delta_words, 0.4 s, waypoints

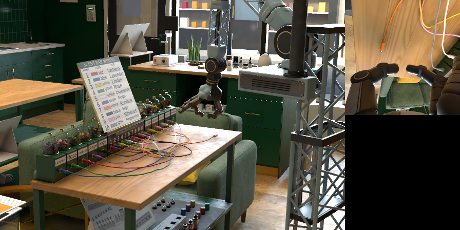R 175 594 2601, -14 97 19, -97 -17 15, 17, tips 0 -21 158, 30 124 157, 0 19 160, -30 124 157. Base. Camera 1569, 0 22 98, 100 -2 0

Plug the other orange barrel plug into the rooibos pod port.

R right 44 down 30 near 38 cw 18 tipright 6 close 1t500500500i500500500m500499500r500500500 B500500500
